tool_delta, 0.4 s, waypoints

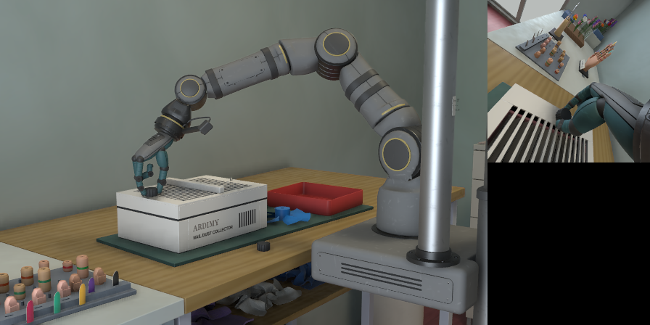R -190 262 1331, 2 100 1, -84 2 -54, 11, tips 13 22 104, 13 55 105, 5 36 54. Base. Camera 385, 0 15 99, 100 1 0

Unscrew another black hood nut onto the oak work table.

R498501498498500408489t501513497i502487496m500500499 B500500500
